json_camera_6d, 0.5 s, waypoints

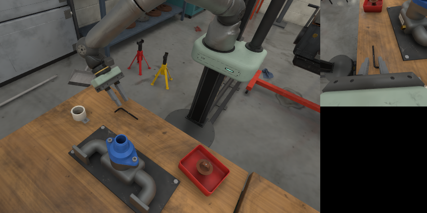R -148 -23 732, 49 83 27, -59 54 -59, 26. Base. Camera 583, 11 -68 -73
{"arm": {"position": [-0.148, -0.023, 0.732], "rotation": [0.640, -0.127, -0.758, -0.595, 0.542, -0.593], "gripper": 0.026}, "base": [0.000, 0.000, 0.000]}

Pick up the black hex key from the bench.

{"arm": {"position": [-0.139, 0.009, 0.753], "rotation": [0.640, -0.126, -0.758, -0.595, 0.543, -0.593], "gripper": 0.026}, "base": [0.000, 0.000, 0.000]}
